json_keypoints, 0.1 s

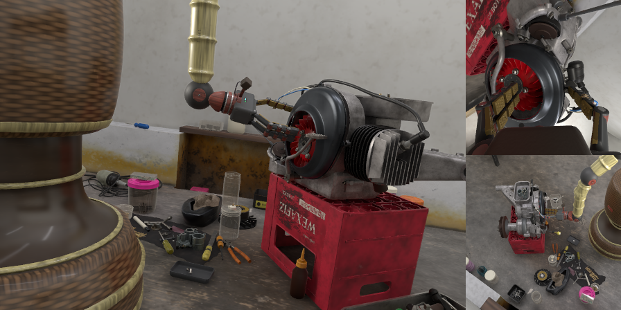R 621 -273 470, 73 -66 -18, 63 55 54, 111. Camera -238 -807 538, 74 64 -18, 67 -74 10
{"arm": {"points": [533.1, -194.2, 491.3, 579.7, -309.3, 434.1, 662.2, -236.7, 505.5]}}

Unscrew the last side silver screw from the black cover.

{"arm": {"points": [533.2, -194.8, 489.2, 578.9, -309.8, 431.8, 661.8, -238.6, 501.7]}}
